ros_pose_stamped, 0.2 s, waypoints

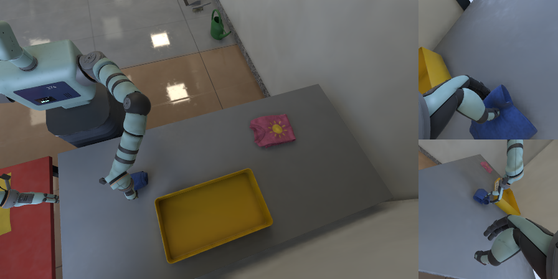R 514 -106 133, 0 1 -100, 34 94 1, 34, tips 12 16 104, 18 62 105, 4 63 105. L 552 198 45, -46 -1 -89, -89 -4 46, 21, tips 12 -23 104, 18 -56 105, 3 -56 105. Base. Camera 787 464 998, -36 16 -92, 31 95 4
right_pose: {position: {x: 0.5139, y: -0.1064, z: 0.1326}, orientation: {x: 0.170, y: 0.985, z: 0.003, w: 0.000}}
right_gripper: {position: 0.0337}
right_thumb: {thumb_x: 0.0123, thumb_y: 0.0161, thumb_z: 0.1042}
right_index: {index_x: 0.0179, index_y: 0.0620, index_z: 0.1051}
right_middle: {middle_x: 0.0036, middle_y: 0.0627, middle_z: 0.1051}
left_pose: {position: {x: 0.5516, y: 0.1983, z: 0.0451}, orientation: {x: 0.701, y: -0.674, z: -0.164, w: 0.168}}
left_gripper: {position: 0.0208}
left_thumb: {thumb_x: 0.0123, thumb_y: -0.0226, thumb_z: 0.1043}
left_index: {index_x: 0.0176, index_y: -0.0562, index_z: 0.1051}
left_middle: {middle_x: 0.0031, middle_y: -0.0560, middle_z: 0.1051}
base: {forward: 0.0000, left: 0.0000, turn_left: 0.000}

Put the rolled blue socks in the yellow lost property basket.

right_pose: {position: {x: 0.5136, y: -0.1064, z: 0.1327}, orientation: {x: 0.170, y: 0.985, z: 0.003, w: 0.001}}
right_gripper: {position: 0.0339}
right_thumb: {thumb_x: 0.0124, thumb_y: 0.0158, thumb_z: 0.1042}
right_index: {index_x: 0.0179, index_y: 0.0612, index_z: 0.1051}
right_middle: {middle_x: 0.0036, middle_y: 0.0627, middle_z: 0.1050}
left_pose: {position: {x: 0.5543, y: 0.1983, z: 0.0429}, orientation: {x: 0.710, y: -0.683, z: -0.120, w: 0.124}}
left_gripper: {position: 0.0263}
left_thumb: {thumb_x: 0.0123, thumb_y: -0.0206, thumb_z: 0.1043}
left_index: {index_x: 0.0176, index_y: -0.0572, index_z: 0.1051}
left_middle: {middle_x: 0.0031, middle_y: -0.0580, middle_z: 0.1051}
base: {forward: 0.0000, left: -0.0001, turn_left: 0.000}
